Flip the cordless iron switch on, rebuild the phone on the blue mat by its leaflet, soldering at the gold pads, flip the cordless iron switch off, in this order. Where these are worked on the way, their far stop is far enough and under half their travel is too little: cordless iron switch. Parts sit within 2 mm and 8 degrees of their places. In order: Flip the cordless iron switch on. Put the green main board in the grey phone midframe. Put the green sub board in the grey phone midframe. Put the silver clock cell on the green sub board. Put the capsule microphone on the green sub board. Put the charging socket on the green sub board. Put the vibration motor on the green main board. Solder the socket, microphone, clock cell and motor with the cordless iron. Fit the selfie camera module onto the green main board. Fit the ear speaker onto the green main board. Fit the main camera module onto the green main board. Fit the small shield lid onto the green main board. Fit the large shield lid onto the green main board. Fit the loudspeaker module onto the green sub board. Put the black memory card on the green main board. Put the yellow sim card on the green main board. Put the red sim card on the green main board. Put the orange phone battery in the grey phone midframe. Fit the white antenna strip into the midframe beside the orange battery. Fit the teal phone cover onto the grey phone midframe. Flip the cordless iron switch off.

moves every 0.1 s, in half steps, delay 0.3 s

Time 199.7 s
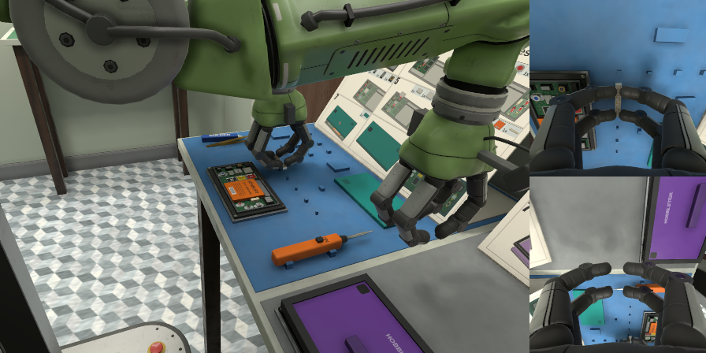C531 R547566331500600500408500460014t519485631i518515631m482514630r482485630e472509313 L507582394508600505592491539003t518510630i518491630m482491631r482510631e427521400

L485502466
L493500483
L497500495498500499500
hold
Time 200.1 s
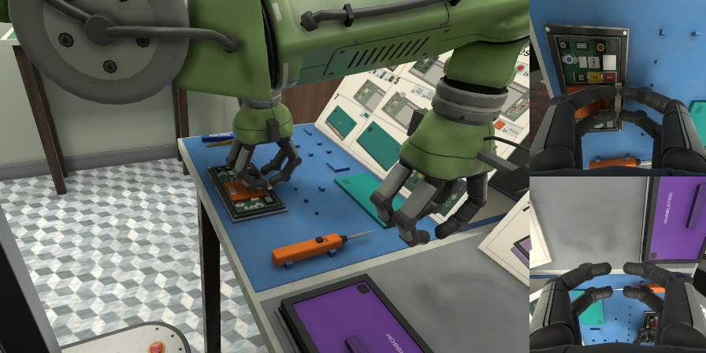C531 R547566330500600500408500460014t519485631i518515631m482514630r482485630e472509313 L501582379508600505592491539003t518509630i518491631m482491631r482510631e422522398

hold
hold
L500500500
L500502500
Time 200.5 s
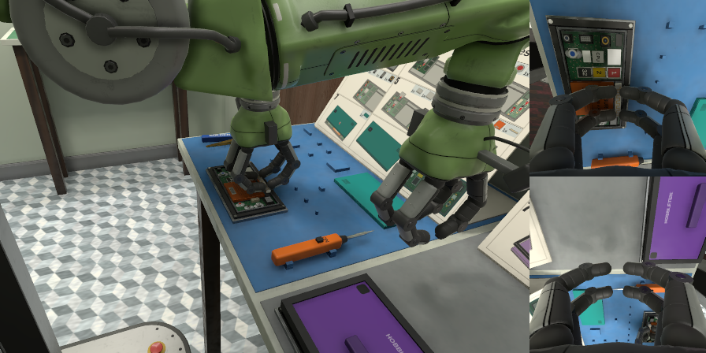C531 R547566331500600500408500460014t519485631i518515631m482514630r482485630e472509313 L501583378508600504592491539003t518509630i518491631m482491631r482510631e422522398

L500504500
hold
L498502501t500491494i500515491m500515491r500484490
Lt500497498i500505497m500506497r500494497
Lt500501500i500499500m500499500r500501500
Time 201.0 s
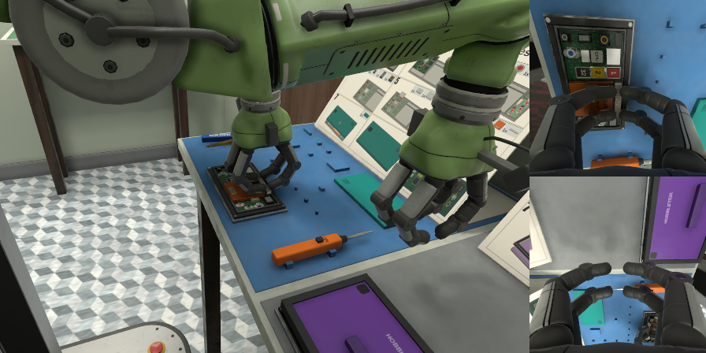C531 R547566330500600500408500460014t519485631i518515631m482514630r482485630e472509313 L501583377508600504592491539003t518509630i518491631m482491631r482510631e422522398

hold
Lt500502500i500498500m500498500r500501500
Lt500501500
hold
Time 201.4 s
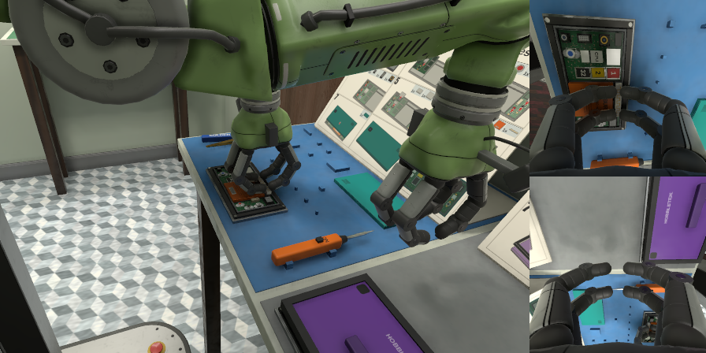C531 R547566330500600500408500460014t519485631i518515631m482514630r482485630e472509313 L501584378508600504592491539003t518510631i518491630m482491630r482510631e422522398

hold
L498496499i500499501m500498501
L498492499499500502500t500497500i500502501m500502501r500497500
L502492501495500509500t500495500i500505500m500505500r500495500
L504496501493500515500t500495500r500495500
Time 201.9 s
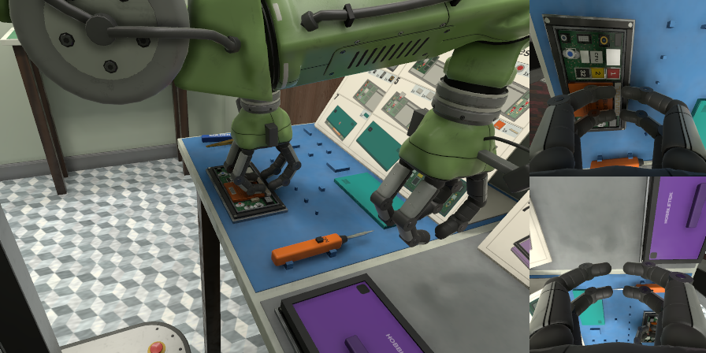C531 R547566330500600500408500460014t519485631i518515631m482514630r482485630e472509313 L501584378508600504592491539006t518511631i518490630m482490630r482511631e422522398

L502502501494500513500t500496500i500505500m500505500r500495500
L500506500t500497497i500506496m500506496r500494496
L496510501t500495496i500509494m500509494r500491494
L496512501t500498498i500504497m500504497r500496497
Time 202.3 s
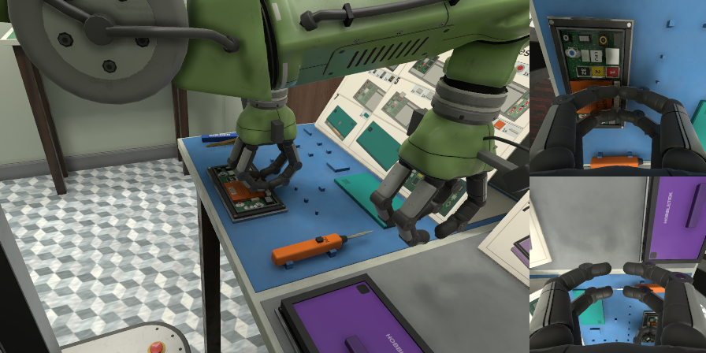C531 R547566330500600500408500460014t519485631i518515631m482514630r482485630e472509313 L501583378501600500592499539000t518507631i518493631m482493631r482507631e426521398

L498514501i500503499
L498516501t500496498i500507497m500507497r500493496
L498516501t500490494i500516491m500516491r500484490
Lt500485490i500523484m500523484r500477483
